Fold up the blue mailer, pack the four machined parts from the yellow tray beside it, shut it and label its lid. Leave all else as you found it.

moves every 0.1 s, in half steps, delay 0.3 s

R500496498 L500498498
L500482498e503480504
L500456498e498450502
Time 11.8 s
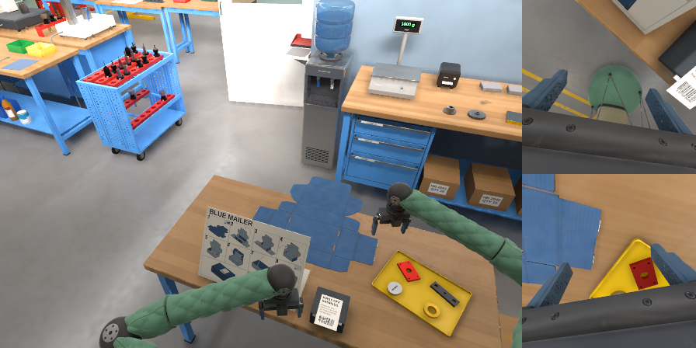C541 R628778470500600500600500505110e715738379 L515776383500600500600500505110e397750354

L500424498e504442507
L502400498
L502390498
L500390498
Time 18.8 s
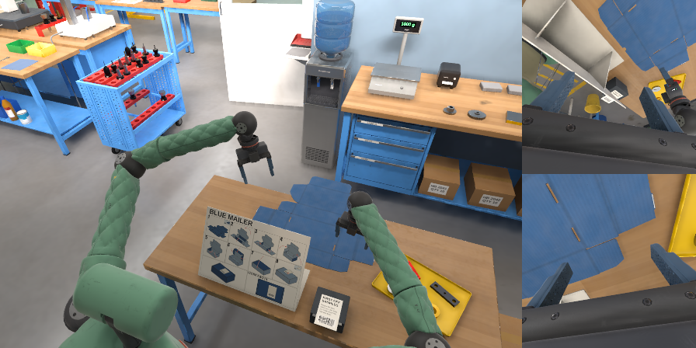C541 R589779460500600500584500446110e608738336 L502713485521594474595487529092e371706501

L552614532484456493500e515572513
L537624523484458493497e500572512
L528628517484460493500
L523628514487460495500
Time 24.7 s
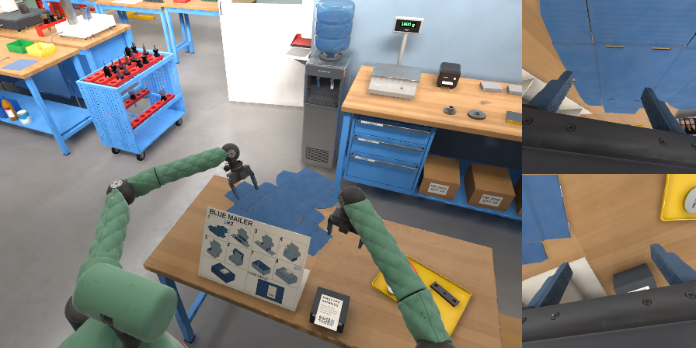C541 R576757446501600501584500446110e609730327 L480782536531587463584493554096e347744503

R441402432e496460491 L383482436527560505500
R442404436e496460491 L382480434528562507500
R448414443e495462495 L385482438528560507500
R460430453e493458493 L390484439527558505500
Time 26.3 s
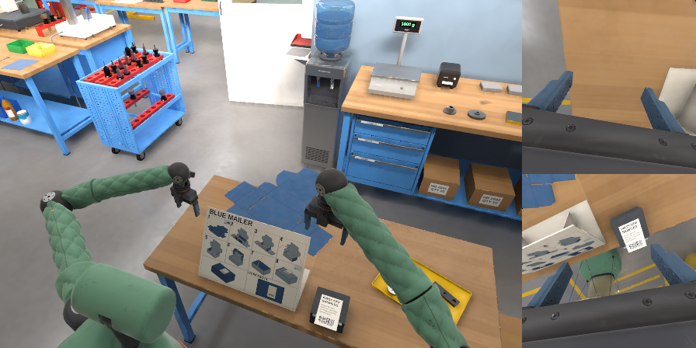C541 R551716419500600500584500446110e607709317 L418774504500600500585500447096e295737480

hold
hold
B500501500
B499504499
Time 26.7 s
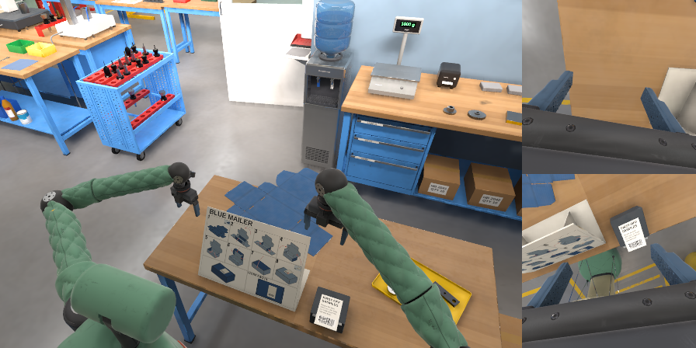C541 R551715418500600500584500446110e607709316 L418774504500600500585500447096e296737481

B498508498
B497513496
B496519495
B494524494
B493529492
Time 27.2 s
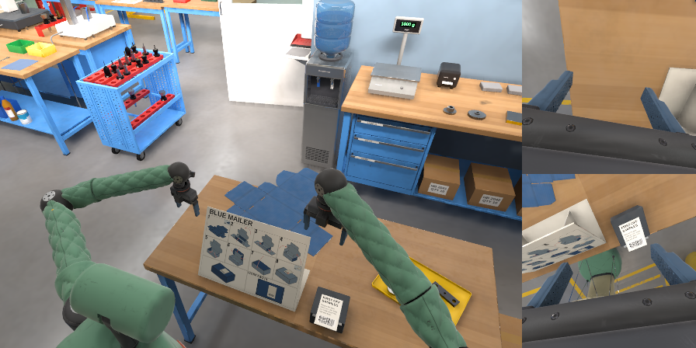C541 R550716418500600500584500446110e605709316 L418773504500600500584500446096e294737482

B492534491
B491539490
B490543489
B489547488
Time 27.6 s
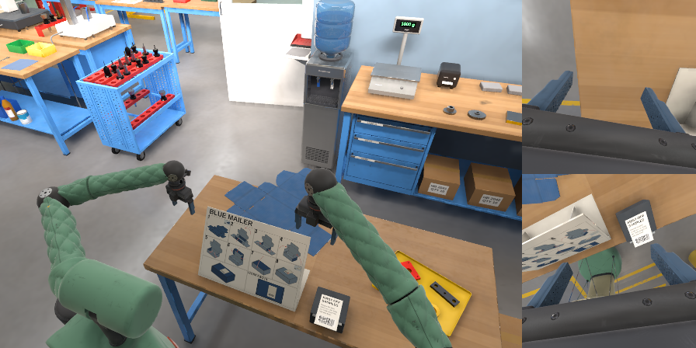C541 R542716419500600500583500445110e596709316 L412773507500600500583500445096e288737487

B488550487
B487553486
B486558485
B486561484
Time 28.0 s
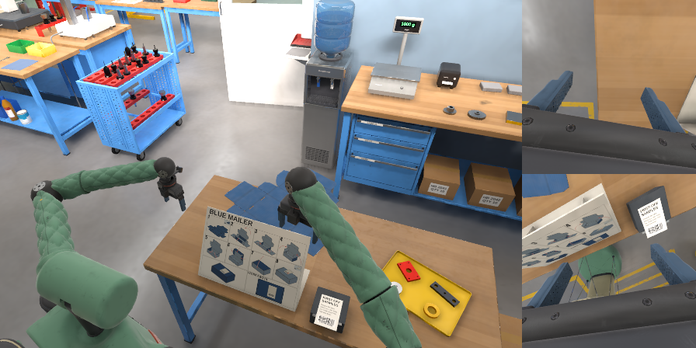C541 R528716421500600500581500442110e578709317 L400773513500600500582500442096e276737497

B486564483
B485565483
B484567483
B484567483
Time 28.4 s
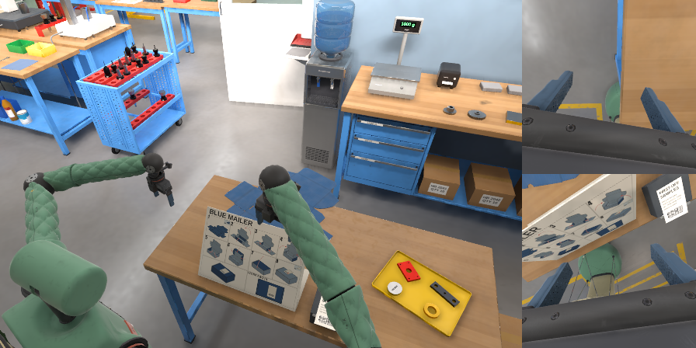C541 R510716424500600500579500438110e555709318 L386773522500600500579500439096e261737511

R501498496 B484569482
B484570482
B485569482
B485568482
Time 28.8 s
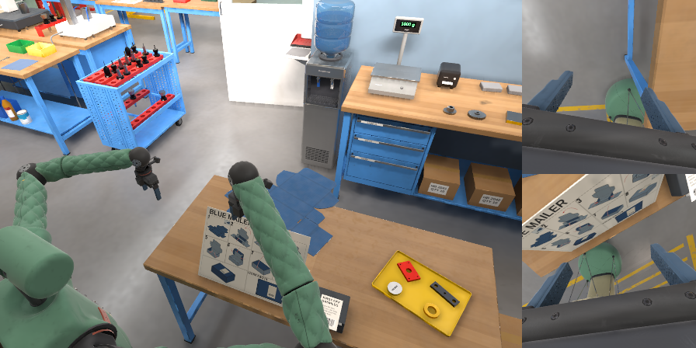C541 R488715429500600500576500435110e528709320 L369774533500600500576500435096e244737529

B484569482
B485566483
B485564483
B485564483
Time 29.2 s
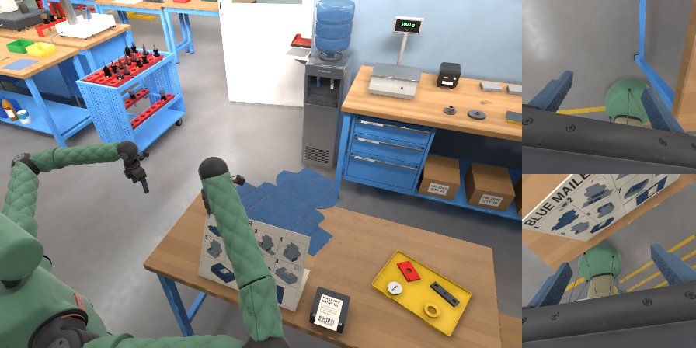C541 R466716436500600500572500431110e500709325 L352774546500600500572500431096e227737548

B486559485
B487558485
B488553486
B488551487
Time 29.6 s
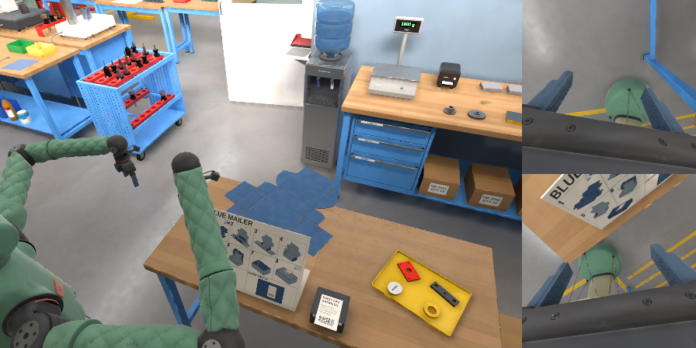C541 R445715443500600500568500427110e474709330 L337774558500600500569500427096e213737566

B489547488
B490542489
B491537490
B492533491
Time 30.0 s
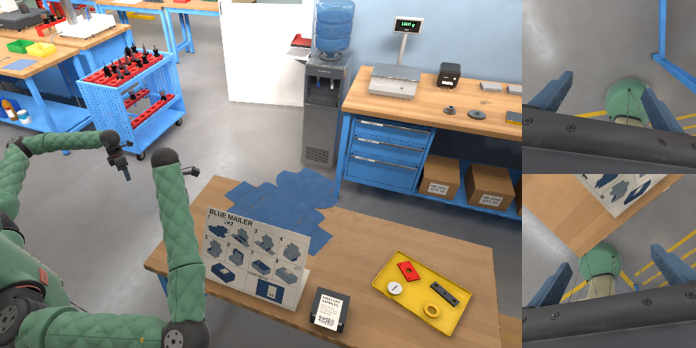C541 R428716450500600500565500424110e452709335 L325774569500600500566500425096e201737583

B494527493
B495523494
B496517495
B497513496
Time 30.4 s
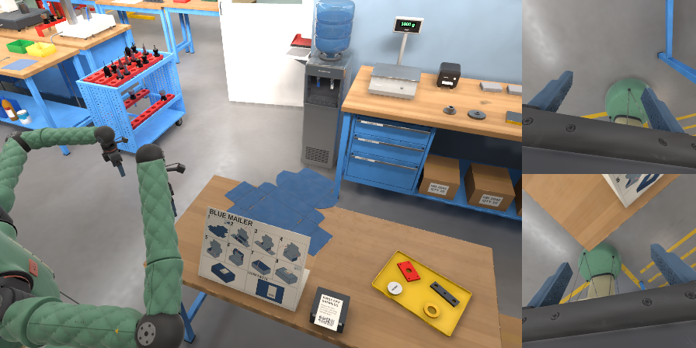C541 R416715455500600500563500422110e436709340 L317774577500600500563500423096e193737594

B498507499
B500503499
B503502499
B508503498
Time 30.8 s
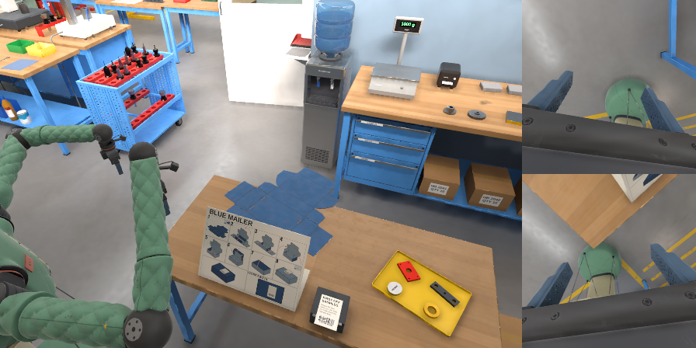C541 R410715457500600500562500421110e429709342 L313774581500600500562500422096e190737600

B512505496
B516507495
B520510494
B523511493
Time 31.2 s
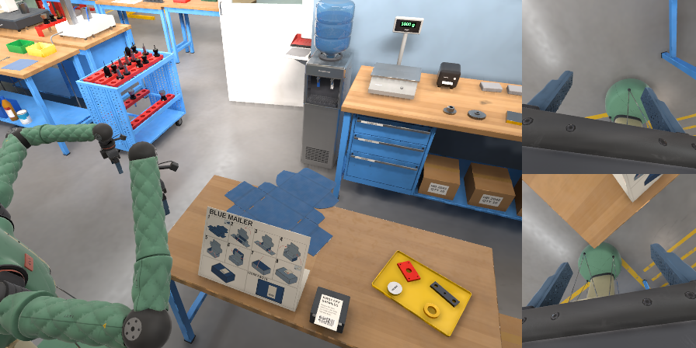C541 R411715458500600500562500421110e429709344 L314773583500600500562500421096e190737602

B527513491
B531515490
B533516489
B536517489
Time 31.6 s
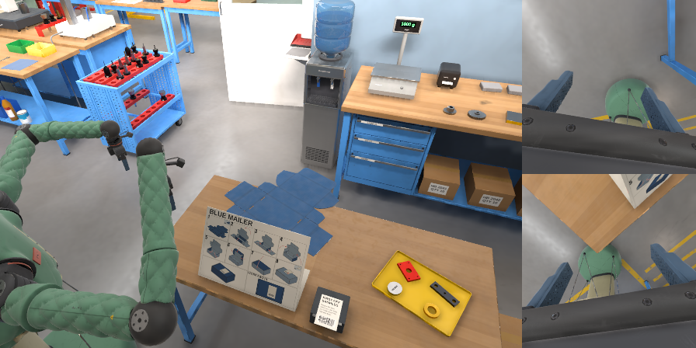C541 R415716464500600500560500420110e432709348 L321774590500600500561500420096e198737611

B538519488
B539519487
B541520487
B542520487
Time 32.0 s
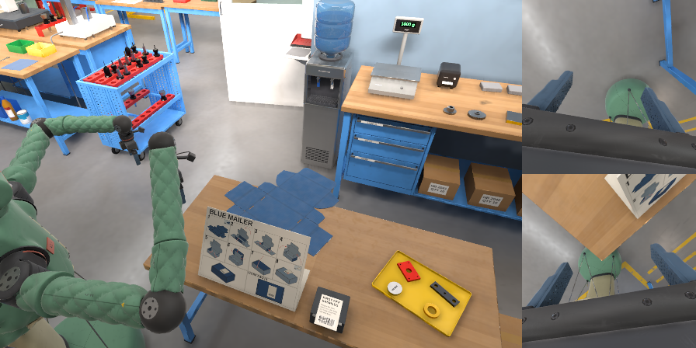C541 R424716472500600500558500418110e437709357 L333774601500600500558500419096e211737626

B542520487
B542520487
B540520487
B540520487
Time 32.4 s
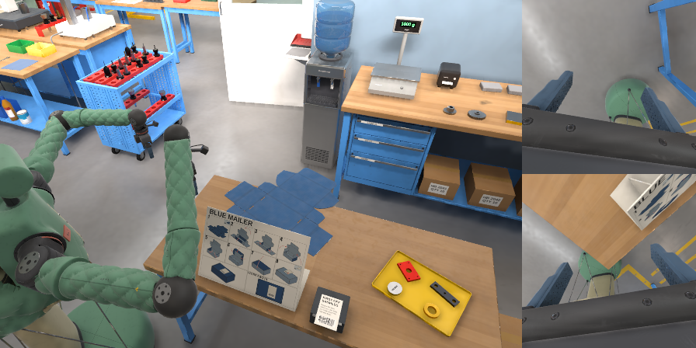C541 R434716482500600500555500416110e443709366 L348774615500600500555500417096e227737644

B538518488
B537517489
B534517490
L499496496 B532516490
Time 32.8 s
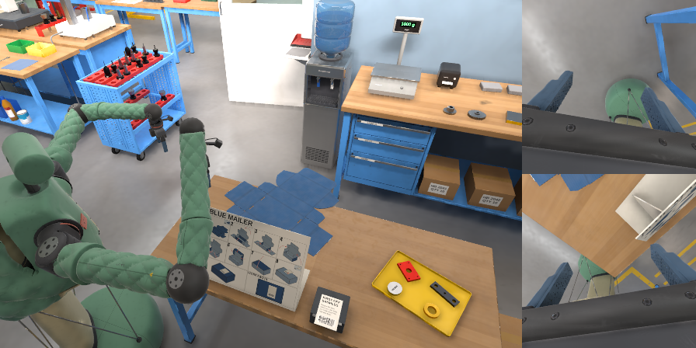C541 R445716492500600500551500414110e449709376 L364774628500600500552500414096e244737662

B528514491
B524512492
B520510493
B517508495
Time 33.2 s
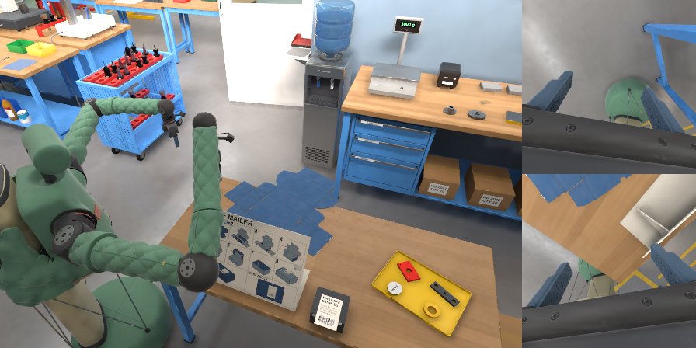C541 R455716501500600500549500413110e455709384 L378774639500600500549500413096e259737677

B512506496
B508504497
hold
hold
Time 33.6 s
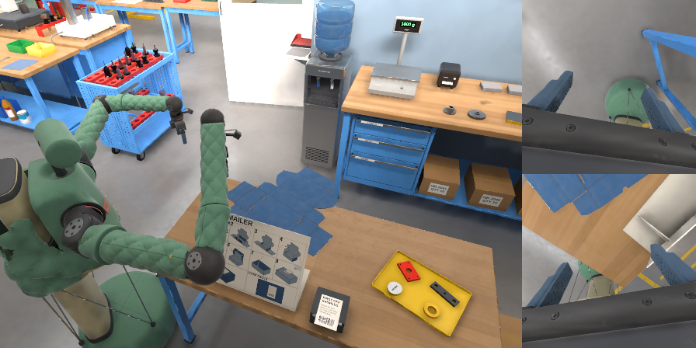C541 R460715505500600500547500412110e459709389 L387774645500600500547500412096e268737685

hold
R479496486e493486493 L528500488493498493497
R458496476e480474473 L561506479483496487491
R437490464e467458458 L590508469476496482500
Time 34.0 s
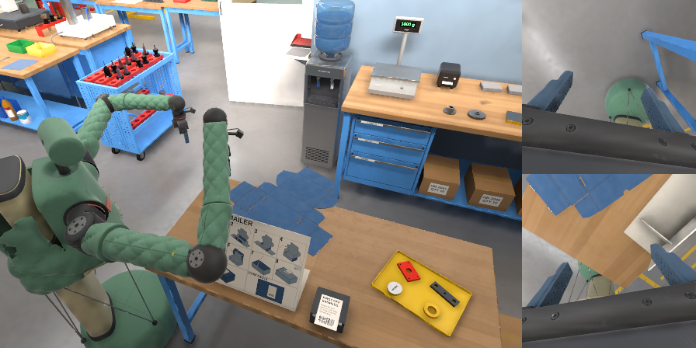C541 R462716506500600500547500412110e459709390 L389774646500600500547500412096e271737687

R424490456e466468456 L609508463471494477487
R415488452e474486460 L622510459468494472500
R419492455e481498469 L626512458465492470494
R437492464 L626510458464492473500
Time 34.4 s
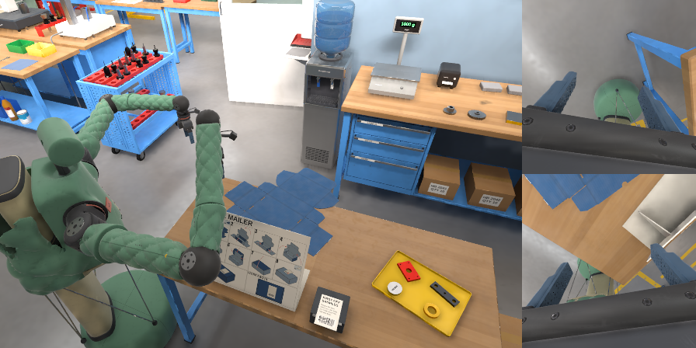C541 R454715502500600500547500411110e455703384 L400775643507599490548487413087e277738688

R454492473 L630510457463492471494
R475496487 L628510457465492470500
L626512458465492470495
L628512457463492471500e582558483
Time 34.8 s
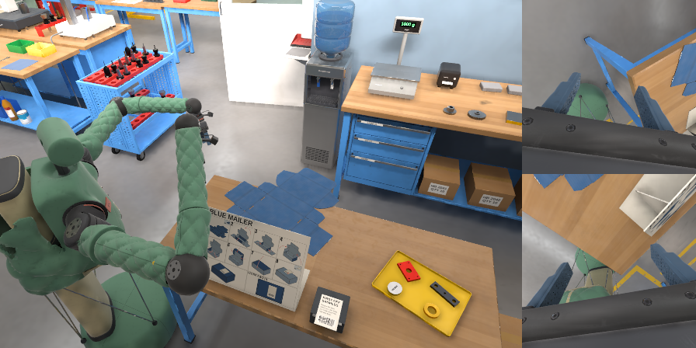C541 R438713494501600500547500412110e449701376 L425778634526591467548458423076e291744688

L624510458465492470494e581558479
R497496496 L626508458465492470500
L624510458466492472494
L628512457463492471500
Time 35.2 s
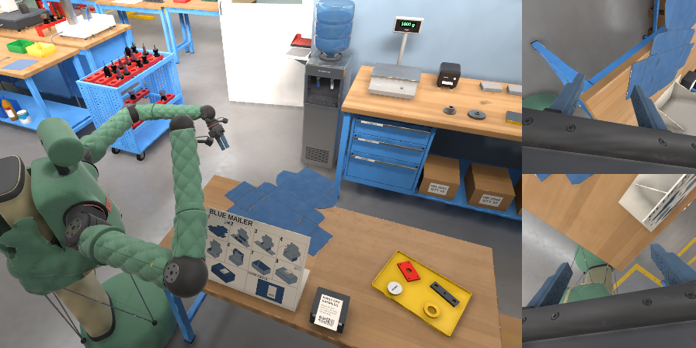C541 R435713492500600500547500412110e449701375 L452781626544573448540432439066e306754685

L628512457463492471494
L625510460465492470500e599604433
L624510458465490470495e602608420
L620510459466490472500e603612405
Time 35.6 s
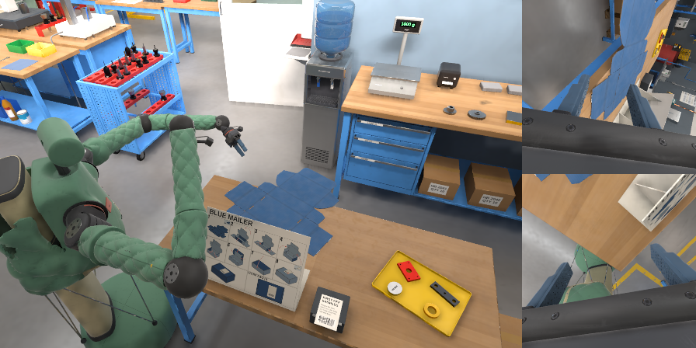C541 R435713492500600500547500411110e449701375 L479784617559548435528412461054e323770678

L611510463469492476500e599608396
L592506469473494479500e586586403
L565504479480494484500e565564419
L531498492490496490500
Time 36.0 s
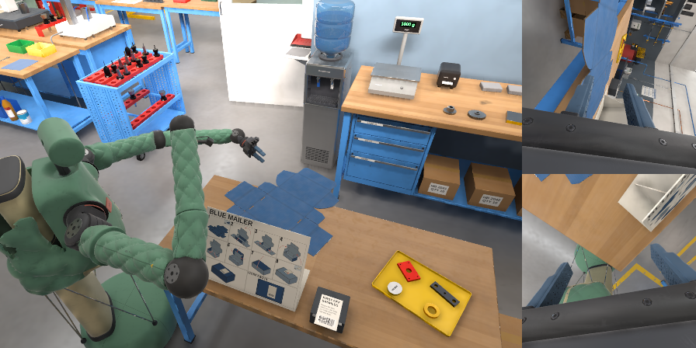C541 R436713492500600500547500412110e449701375 L505787608569519430511402485043e342790664

L507498496495498497497
L498494502500498498500
hold
hold
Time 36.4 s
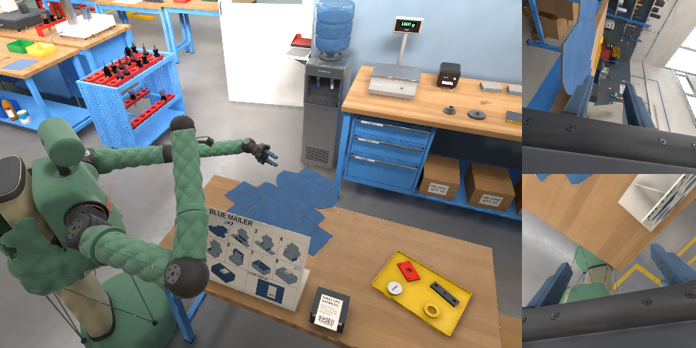C541 R436713492500600500547500412110e449701375 L520789603572501430501400499043e354803649

hold
hold
hold
hold
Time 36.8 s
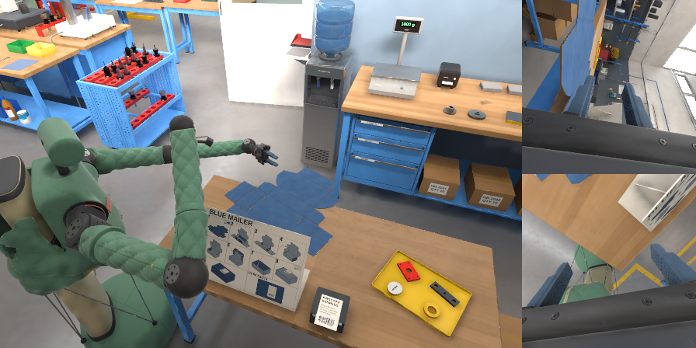C541 R435713492500600500547500412110e449701375 L520788603572500431500400499040e355803649

hold
R496496503
R497496505 L496496503
hold
R496498503
hold
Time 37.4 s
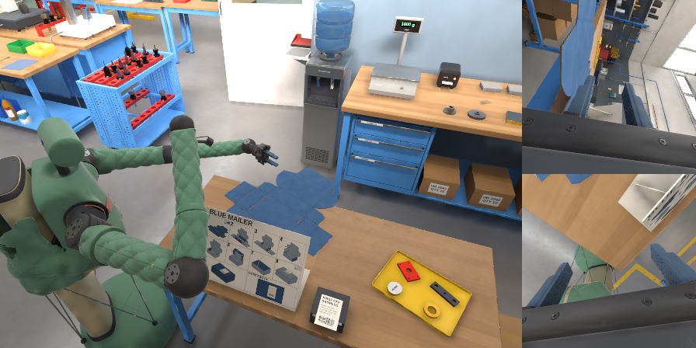C541 R436713492500600500547500412110e449701375 L520788603572500431500400499040e355803649

hold
L498514502
L498536502500500500503
L496558503
L500568502e508538468
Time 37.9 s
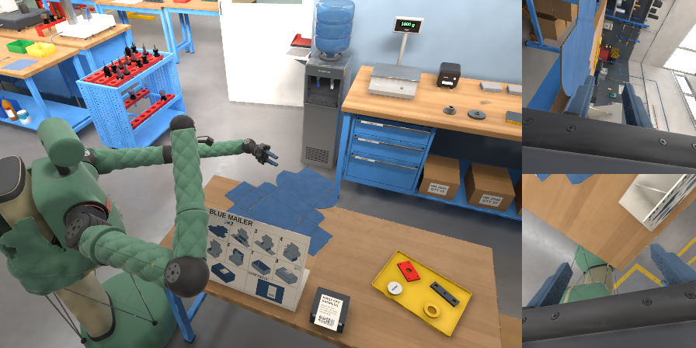C541 R436713492500600500547500412110e449700375 L520788604572500431500400499040e354803649

L516562487498500500496e525530460
L534548468498498500491e543520450
R496496501 L549522451e560506443
L554504446500500500493e566494444
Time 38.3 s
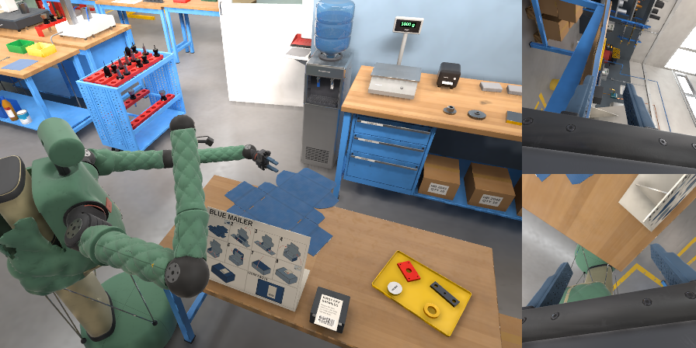C541 R436713492500600500547500411110e449701375 L520801604572500431500400500043e354809645

L549496451
L539496461500500500494
L527494474
L519492482
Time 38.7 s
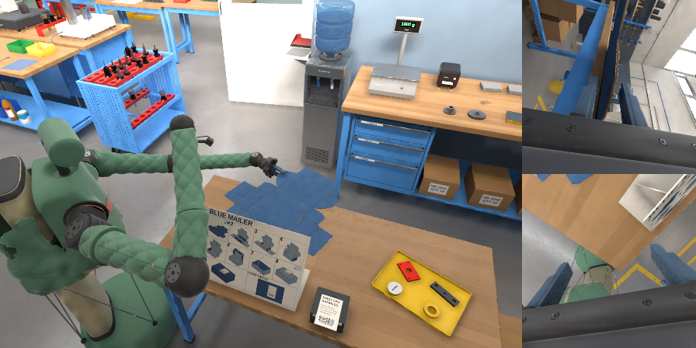C541 R436713492500600500547500412110e449700375 L531806594572500431500400501030e363811636

L508494490
hold
hold
L496496501500498500476
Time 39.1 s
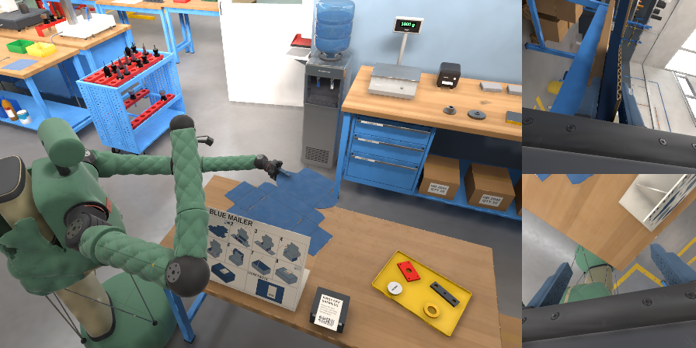C541 R435713492500600500547500412110e449700376 L537806589572500431500400501024e370810630

hold
hold
hold
hold
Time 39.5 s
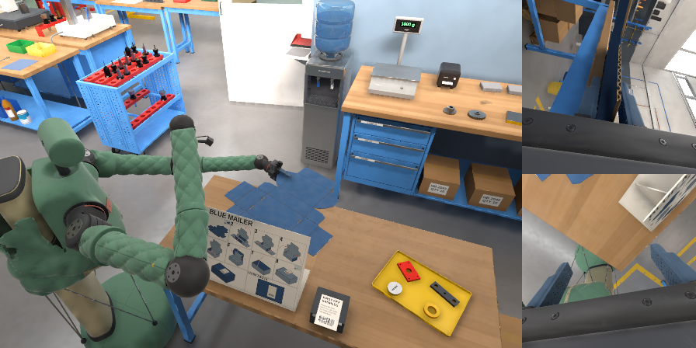C541 R435713492500600500547500412110e449700376 L537806588573500431500400500024e370810630

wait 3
L498480500491500504500
L498462500479500506500
L496434501481500506500e513482502
L496412501488500502500e513466514
